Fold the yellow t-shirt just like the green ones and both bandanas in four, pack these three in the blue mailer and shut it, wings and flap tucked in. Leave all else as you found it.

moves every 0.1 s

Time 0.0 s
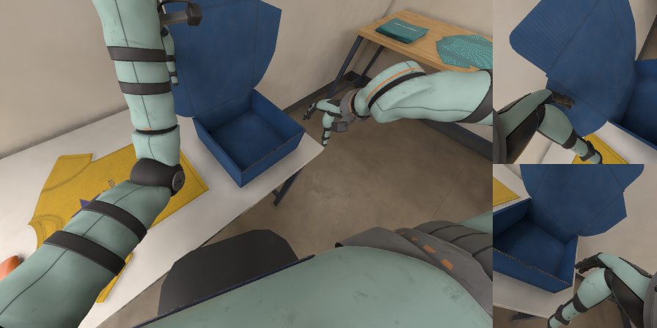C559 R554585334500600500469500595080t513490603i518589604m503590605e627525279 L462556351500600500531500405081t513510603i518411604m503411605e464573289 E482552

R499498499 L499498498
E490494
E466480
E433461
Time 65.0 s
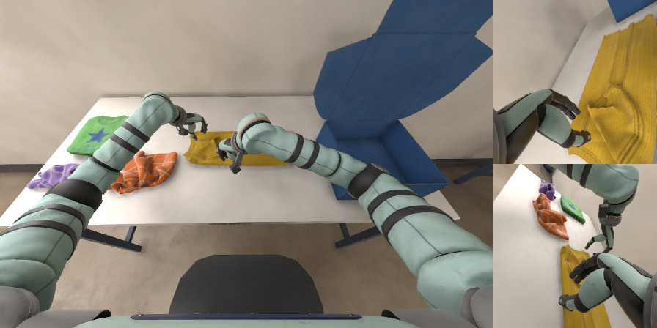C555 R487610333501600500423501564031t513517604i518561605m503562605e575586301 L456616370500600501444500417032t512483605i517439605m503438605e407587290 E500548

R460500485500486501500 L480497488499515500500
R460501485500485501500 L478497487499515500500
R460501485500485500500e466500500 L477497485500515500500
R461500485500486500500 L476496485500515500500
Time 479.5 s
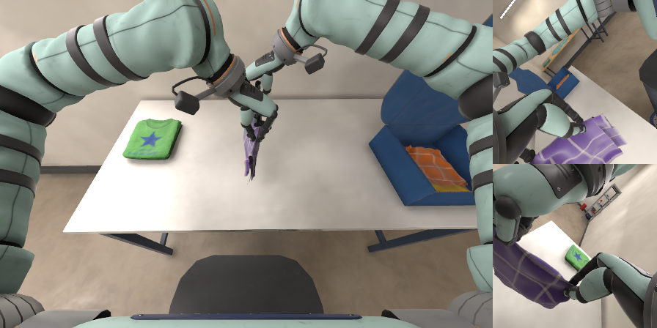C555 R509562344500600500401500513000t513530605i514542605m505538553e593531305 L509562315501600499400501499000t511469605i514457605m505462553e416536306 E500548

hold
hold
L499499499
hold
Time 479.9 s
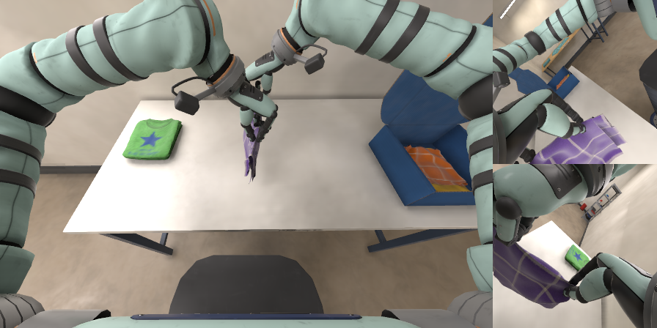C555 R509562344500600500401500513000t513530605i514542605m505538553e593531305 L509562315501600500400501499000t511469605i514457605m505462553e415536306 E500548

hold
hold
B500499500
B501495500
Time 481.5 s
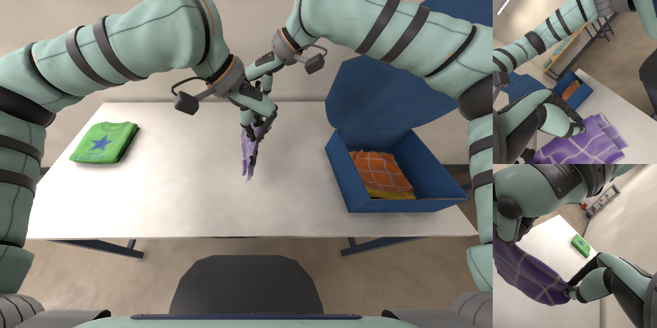C555 R509562344500600500401500513000t513531605i514542605m505538553e597531306 L509562315501600500400501499000t511469605i514457605m505462553e419536307 E500548

L500499499 B507430501
B507430501
B508431500
B508431500
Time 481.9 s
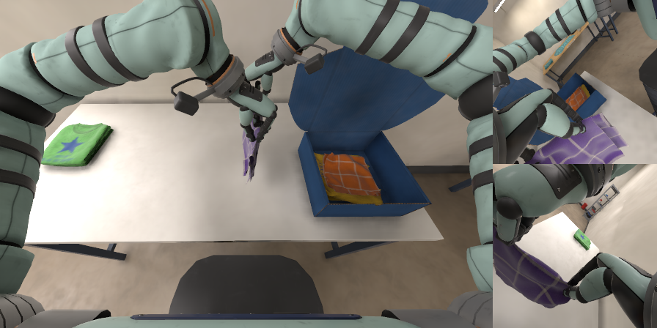C555 R509562344500600500401500513000t513531605i514542605m505538553e593531305 L509562315501600500400501499000t511469605i514457605m505462553e415536306 E500548

B507433501
B507435501
B507438500
B506443500
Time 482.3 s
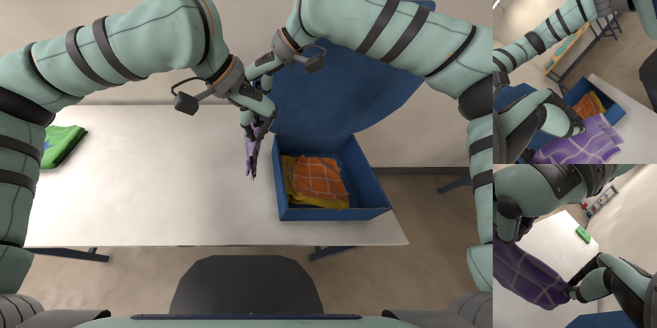C555 R509562344500600500401500513000t513531605i514542605m505538553e592531305 L508562315501600499400501499000t511469605i514457605m505462553e415536306 E500548

B506447500
L497498498501500500500 B506452501
B505457501
B504463500
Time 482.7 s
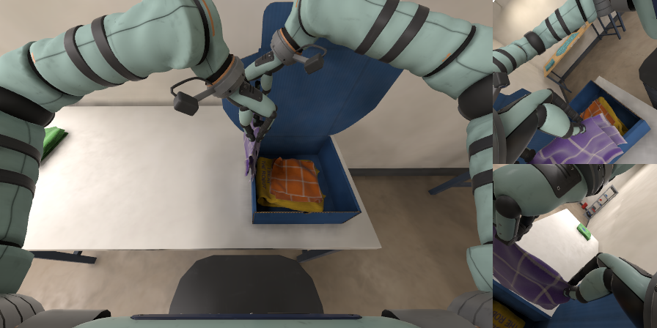C555 R508562344500600500401500513000t513531605i514542605m505538553e594531306 L508562315500600500400500499000t511469605i514457605m505462553e417536306 E500548

B503470500
B502477500
B501484500
B501492500
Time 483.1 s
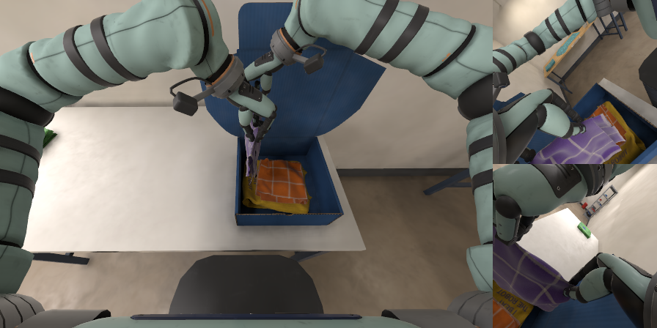C555 R508562344500600500401500513000t513531605i514542605m505538553e591531305 L508562315500600500400500499000t511469605i514457605m505462553e414536306 E500548

hold
hold
hold
hold
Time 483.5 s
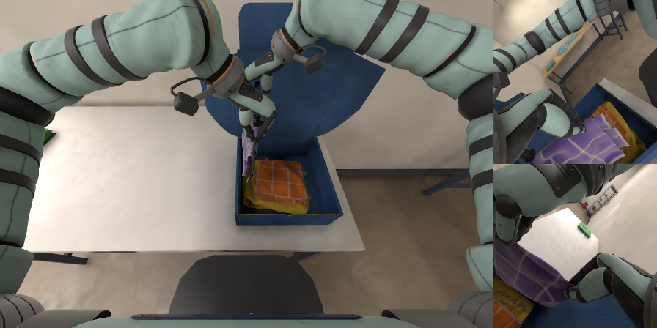C555 R509562344500600500401500513000t513531605i514542605m505538553e593531305 L509562315501600500400501499000t511469605i514457605m505462553e416536306 E500548

hold
hold
R502502499 L502503499
R503507500 L503507500
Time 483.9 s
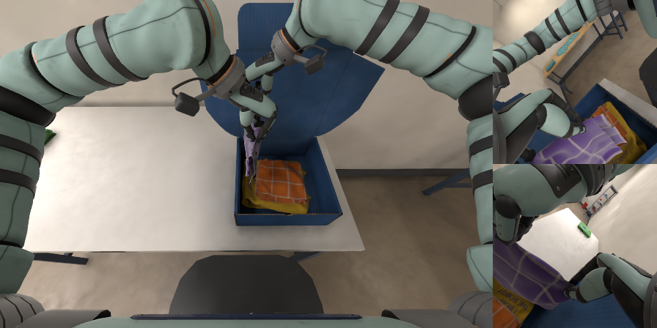C555 R509562344500600500401500513000t513531605i514542605m505538553e593531305 L509562315500600500400500499000t511469605i514457605m505462553e415536307 E500548

R505511501 L505510501
R507514501500501500500 L507513501
R508516500 L507516500
R507518499 L507519500500501500500
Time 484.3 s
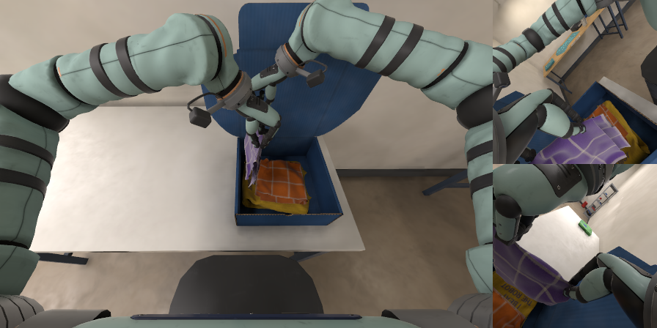C555 R512569345500600500401500514000t513531605i514542605m505538553e596535305 L512569316500600500400500499000t511469605i514457605m505462553e418540308 E500548

R505519499 L506519499
R504520500 L503520499
R503520500500499500500 L502521499
R503520499 L503521500
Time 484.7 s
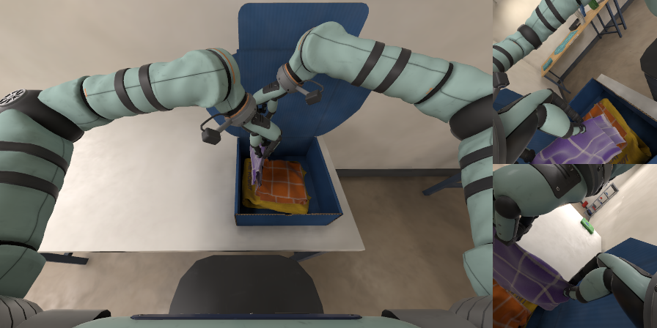C555 R514579345500600500401500513000t513531605i514542605m505538553e598541304 L514579316500600500400500500000t511469605i514457605m505462553e419547309 E500548

R504520499500499500500 L504519500
R505519499 L505519499
R509518498500499500500 L509518498
R512517498 L512516498
